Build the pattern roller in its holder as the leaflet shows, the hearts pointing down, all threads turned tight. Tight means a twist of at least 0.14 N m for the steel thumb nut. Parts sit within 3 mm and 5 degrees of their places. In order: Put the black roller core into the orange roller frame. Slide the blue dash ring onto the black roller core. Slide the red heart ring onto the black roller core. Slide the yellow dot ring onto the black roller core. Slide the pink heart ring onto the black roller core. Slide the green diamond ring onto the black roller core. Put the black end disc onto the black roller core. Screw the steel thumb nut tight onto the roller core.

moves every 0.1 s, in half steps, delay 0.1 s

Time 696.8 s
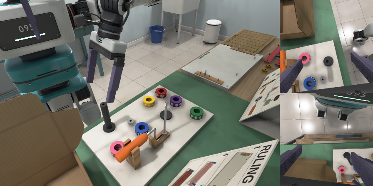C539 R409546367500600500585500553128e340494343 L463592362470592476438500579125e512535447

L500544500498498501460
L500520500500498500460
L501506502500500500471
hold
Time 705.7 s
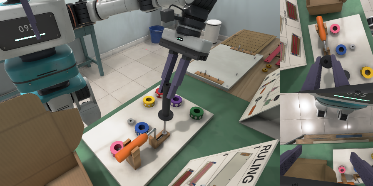C539 R409546367500600500585500553128e340493343 L516588349469592476438500578024e510537435

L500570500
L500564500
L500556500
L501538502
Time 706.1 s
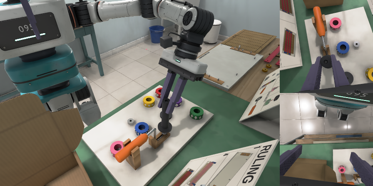C539 R409546367500600500585500553128e339493343 L516602349469592476438500579024e511544436

L500520500500500500516
L500508500
hold
hold
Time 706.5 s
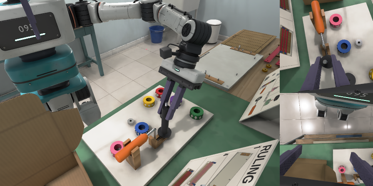C539 R409546367500600500585500553128e340493343 L516607349469592475438500579040e511545436

hold
hold
L500482500500500500526
L500460500
L500434500e495466496
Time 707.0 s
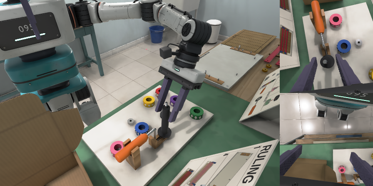C539 R409546367500600500585500553128e340493343 L516604349469592476438500579066e511544436

L498418501500496500500
L483420504500486500500
L470438509500476500500
L462466512500468500500
